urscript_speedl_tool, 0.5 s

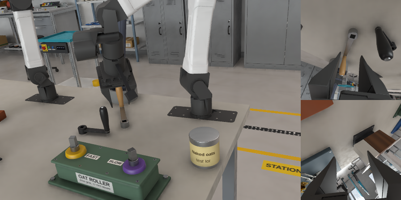R -605 286 804, 24 71 -66, 83 -51 -24, 75. L -123 327 754, -11 90 41, -97 -1 -24, 46. Camera 400, -4 40 92, 99 11 0

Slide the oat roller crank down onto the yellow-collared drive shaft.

speedl(in_tool([0.000, 0.000, 0.000, 0.00, 0.00, 0.00]), a=5) # right
rq_move(0) # right
speedl(in_tool([0.002, -0.003, 0.014, 0.05, 0.00, 0.16]), a=5) # left
rq_move(132) # left
